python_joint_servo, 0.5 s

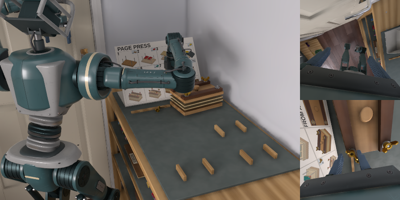R joints 68 80 -54 105 90 -104 71, 394 -436 126, 1 0 -100, -74 -67 -1, 40. L joints 138 37 -107 100 -51 98 -120, 389 149 310, 0 0 -100, 0 -100 0, 110. Torso joints 370. Base. Camera -982 -743 708, 86 27 -43, 28 -96 -4
right.servo_j([1.180, 1.403, -0.944, 1.829, 1.567, -1.814, 1.241])
right.gripper.move(0.040)
left.servo_j([2.413, 0.640, -1.859, 1.740, -0.883, 1.704, -2.093])
left.gripper.move(0.110)
torso.move(0.370)
base.move(0.000, 0.000, 0.000)

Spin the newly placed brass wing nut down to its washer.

right.servo_j([1.194, 1.314, -0.940, 1.843, 1.549, -1.846, 1.332])
left.servo_j([2.412, 0.640, -1.859, 1.740, -0.883, 1.703, -2.094])
